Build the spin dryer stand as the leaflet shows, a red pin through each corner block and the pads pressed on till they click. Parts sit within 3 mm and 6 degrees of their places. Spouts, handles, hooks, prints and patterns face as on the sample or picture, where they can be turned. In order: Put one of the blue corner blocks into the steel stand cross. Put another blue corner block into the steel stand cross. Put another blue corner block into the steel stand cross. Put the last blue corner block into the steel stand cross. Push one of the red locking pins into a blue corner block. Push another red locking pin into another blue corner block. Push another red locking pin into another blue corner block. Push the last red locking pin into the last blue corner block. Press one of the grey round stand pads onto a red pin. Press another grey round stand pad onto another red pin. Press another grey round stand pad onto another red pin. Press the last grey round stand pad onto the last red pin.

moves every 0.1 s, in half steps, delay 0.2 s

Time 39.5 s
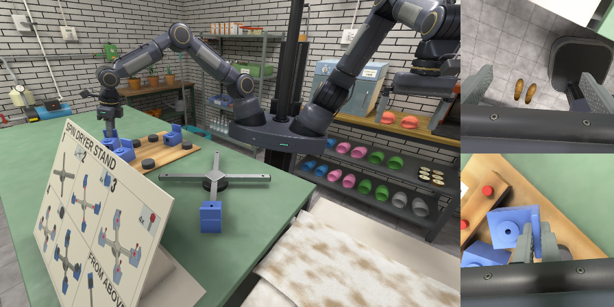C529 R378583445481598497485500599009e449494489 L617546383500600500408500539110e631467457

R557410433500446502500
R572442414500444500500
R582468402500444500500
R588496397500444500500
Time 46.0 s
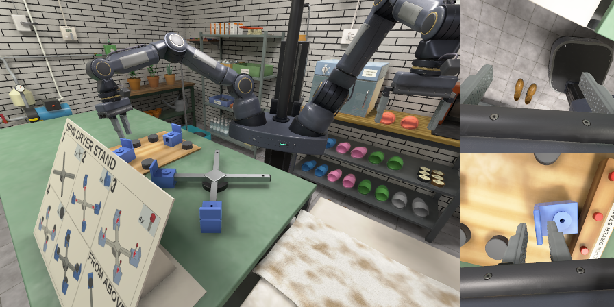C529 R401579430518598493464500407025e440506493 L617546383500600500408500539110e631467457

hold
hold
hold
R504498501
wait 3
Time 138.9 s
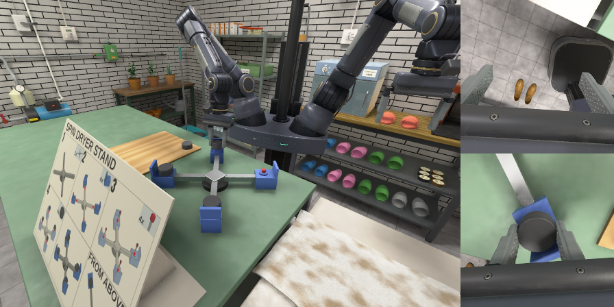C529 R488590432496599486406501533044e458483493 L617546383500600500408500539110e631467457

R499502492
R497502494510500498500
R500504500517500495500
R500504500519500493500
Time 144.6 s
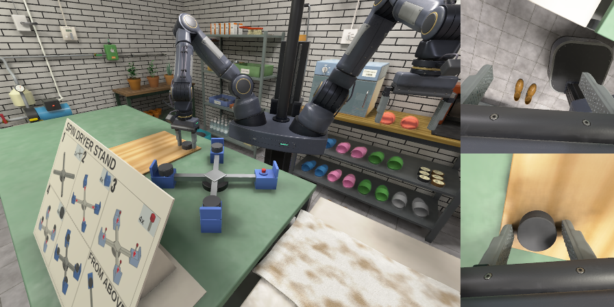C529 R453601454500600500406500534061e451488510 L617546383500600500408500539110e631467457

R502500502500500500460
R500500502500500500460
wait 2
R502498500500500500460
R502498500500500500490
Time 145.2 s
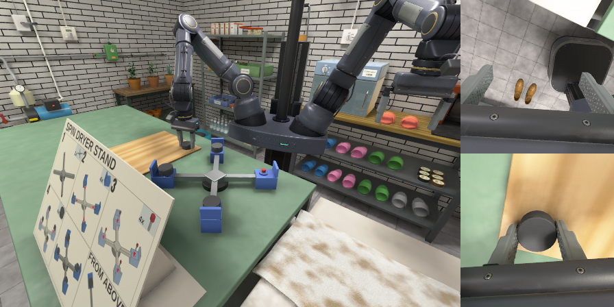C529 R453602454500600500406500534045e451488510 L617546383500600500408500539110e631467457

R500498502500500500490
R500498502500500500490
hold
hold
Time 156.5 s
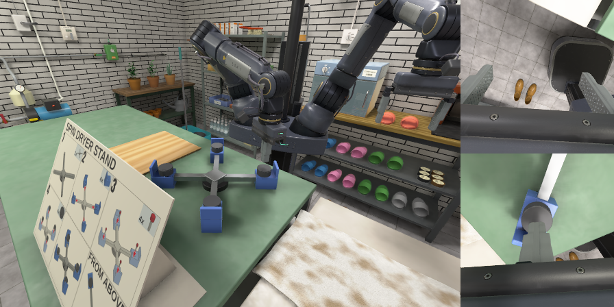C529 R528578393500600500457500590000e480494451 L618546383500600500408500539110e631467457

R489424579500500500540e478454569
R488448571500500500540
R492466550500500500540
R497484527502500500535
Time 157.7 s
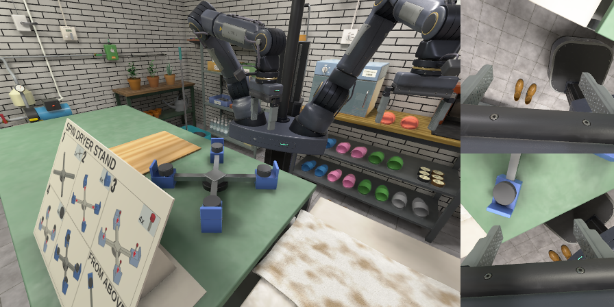C529 R526557410500600500457500590090e475483468 L618546383500600500408500539110e631467457

hold
hold
hold
hold
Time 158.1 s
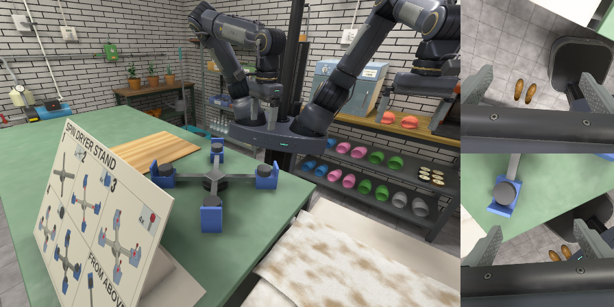C529 R526557409500600500457500590090e475483468 L618546383500600500408500539110e631467457

done
